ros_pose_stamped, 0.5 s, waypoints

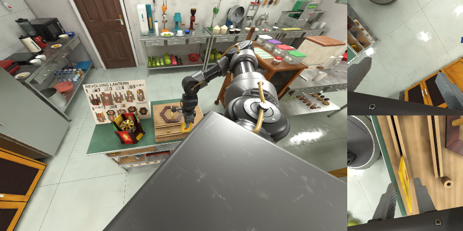R 317 -443 120, -3 2 -100, 77 -64 -4, 30. L 483 409 498, 0 0 -100, 0 100 0, 110. Base. Head -49 51. Camera 99 -58 747, 41 -48 -78, -76 -65 0
right_pose: {position: {x: 0.3165, y: -0.4429, z: 0.1200}, orientation: {x: -0.905, y: -0.424, z: 0.010, w: 0.017}}
right_gripper: {position: 0.0298}
left_pose: {position: {x: 0.4829, y: 0.4093, z: 0.4984}, orientation: {x: 0.000, y: 1.000, z: 0.000, w: 0.000}}
left_gripper: {position: 0.1100}
base: {forward: 0.0000, left: 0.0000, turn_left: 0.000}
head: {pan: -0.863, tilt: 0.892}

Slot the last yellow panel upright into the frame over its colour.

right_pose: {position: {x: 0.3167, y: -0.4430, z: 0.1201}, orientation: {x: -0.906, y: -0.423, z: 0.011, w: 0.017}}
right_gripper: {position: 0.0000}
left_pose: {position: {x: 0.4828, y: 0.4092, z: 0.4975}, orientation: {x: 0.000, y: 1.000, z: 0.000, w: 0.000}}
base: {forward: 0.0001, left: 0.0000, turn_left: 0.001}
